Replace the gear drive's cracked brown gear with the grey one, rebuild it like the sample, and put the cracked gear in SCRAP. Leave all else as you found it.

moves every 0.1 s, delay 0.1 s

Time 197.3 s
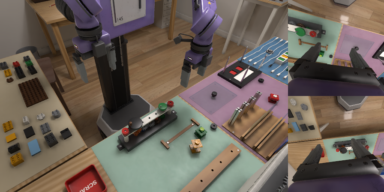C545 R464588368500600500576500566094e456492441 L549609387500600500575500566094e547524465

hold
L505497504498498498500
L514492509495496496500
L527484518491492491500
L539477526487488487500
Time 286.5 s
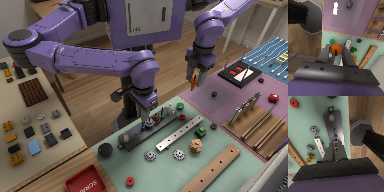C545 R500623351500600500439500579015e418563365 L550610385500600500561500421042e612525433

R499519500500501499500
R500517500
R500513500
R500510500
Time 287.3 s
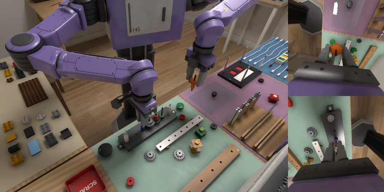C545 R500630351501600500440500580015e417566366 L550610385500600500561500421042e612525433

hold
R500508500
R500515500
R500518500e501511501
R500515500
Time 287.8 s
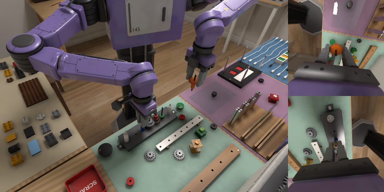C545 R500634351500600500440500580015e418567366 L550610385500600500561500421042e612525433

R501509500
R500505501
hold
hold
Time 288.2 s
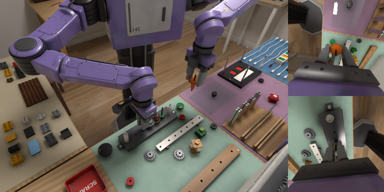C545 R500636351500600500440500580015e418569366 L550610385500600500561500421042e612525433

R500501500
hold
R500501500500499500513
hold
hold
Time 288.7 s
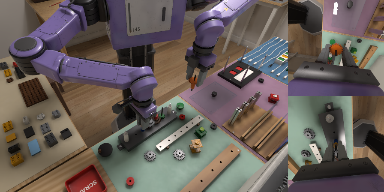C545 R500636351500600500439500579028e418569366 L550610385500600500561500421042e612525433

R500500500500500500500
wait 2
R500484500
R502471501500500500530
R512468509500499500500e509485495
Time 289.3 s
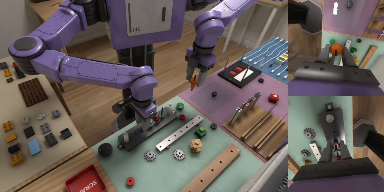C545 R500631351501600500439501579054e418567366 L550610385500600500561501421042e612525433

R521478517500498501500e517493493
R521502517e518505494
R515523511
R507533505
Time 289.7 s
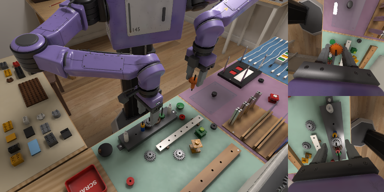C545 R505630355500600500438500578058e423567364 L550610385500600500561500421042e612525433

R502531502
R500520500500500499500
R500511501
hold
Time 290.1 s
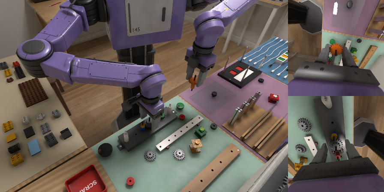C545 R506638356500600500438500578058e424570364 L550610385500600500561500421042e612525433

hold
hold
hold
R500500500500500500460
R500500500500500500460
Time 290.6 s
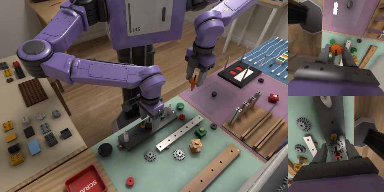C545 R506639356500600500438500578057e424570364 L550610385500600500561500421042e612525433

R500500500500500500460
R500500500500500500490
R500500500500500500490
R500500500500500500490
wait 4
R500490500
R500481500
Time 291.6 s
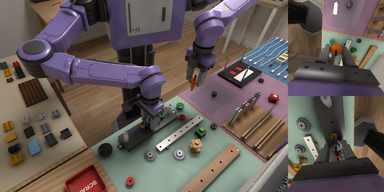C545 R506638356500600500438500578042e424570364 L550610385500600500561500421042e612525433

R500472500e498487499
R499468498e498486499
R496469488e496488500
R493473475
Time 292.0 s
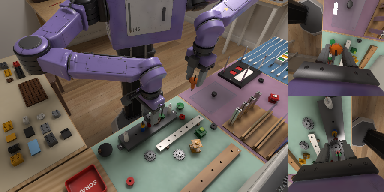C545 R506629355500600500438500578042e423566364 L550610385500600500561500421042e612525433

R488482459
R485490447
R482497439e500501500
R481501435e502506500
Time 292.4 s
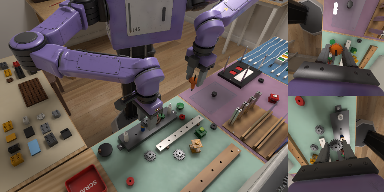C545 R502624341500600500438500578042e422564364 L550610385500600500561500421042e612525433

R480507435
R481516439
R485531453
R490547468e511523500
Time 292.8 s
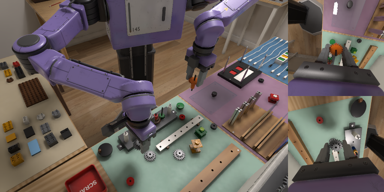C545 R496628321500600501438500578042e424567363 L550610385500600500561500421042e612525433

R495554483e510525501
R498553492e509526502
R499541498
R500528501
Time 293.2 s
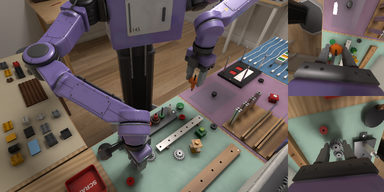C545 R495645317500600500438500578042e427574364 L550610385500600500561500421042e612525433

hold
hold
R500502500
hold
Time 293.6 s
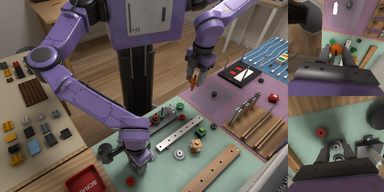C545 R495648317500600500438500578042e427576364 L550610385500600500561500421042e612525433

hold
R500501500500500500514
hold
hold
hold
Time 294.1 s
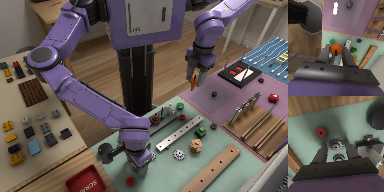C545 R495648317500600500438500578056e428576364 L550610385500600500561500421042e612525433

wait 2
R500489500
R500477500
R500462500e493485499
R500454500e494481498
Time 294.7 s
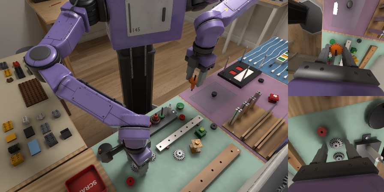C545 R495641317500600500438500578056e427573364 L550610385500600500561501421042e612525433

R500448500e495480498
R501449503500500500474
R505455513
R511465527501500500508
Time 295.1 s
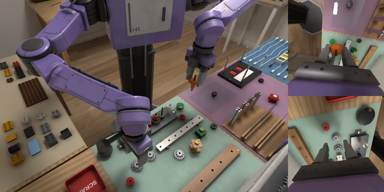C545 R496625319501600499438501578030e424566363 L550610385500600500561501421042e612525433

R517478542501500501500
R521489553501501501491e498493500
R523497558e499496500
R524500561500501500508e503498499
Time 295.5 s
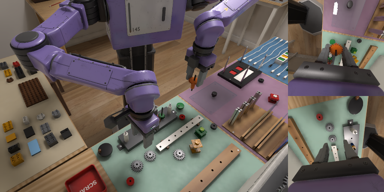C545 R502621335500600500438500579030e423563363 L550610385500600500561501421042e612525433

R525501561e506496498
R525503562501501500492e510498497
R523508559e515500496
R521515552e514507497
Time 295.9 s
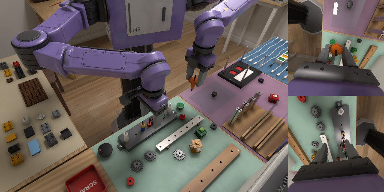C545 R509622351500600500439500579029e426562363 L550610385500600500561500421042e612525433

R514526537
R509534521
R503535509
R501529503
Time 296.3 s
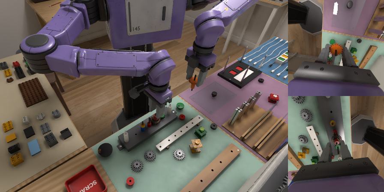C545 R513631361500600500439500579030e429566362 L550610385500600500561501421042e612524433

R500518501
hold
R500504500
hold
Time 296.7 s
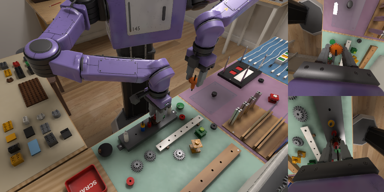C545 R513636361500600500439500579030e430568362 L550610385500600500561501421042e612524433

hold
hold
R500500500500500500470
hold
hold
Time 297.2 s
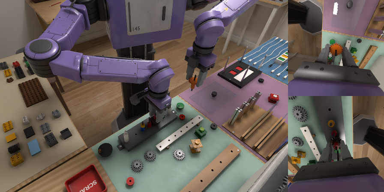C545 R513636361500600500439500579015e430569362 L550610385500600500561500421042e612524433

hold
hold
hold
R500489500
R500479500e497492499
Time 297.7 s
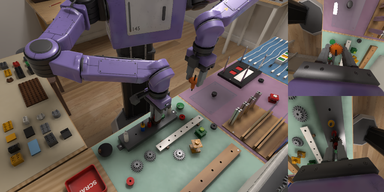C545 R513636361500600500439500579015e430568362 L550610385500600500561500421042e612524433

R500469500e496487499
R499465500
R494468496
R487475491
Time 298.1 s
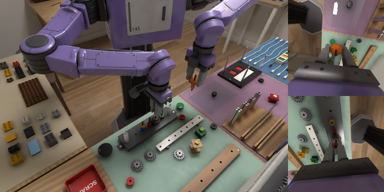C545 R512626360500600500439500579015e429564362 L550610385500600500561500421042e612524433

R484486488500500500500
R483495487
R487500490
R491502493
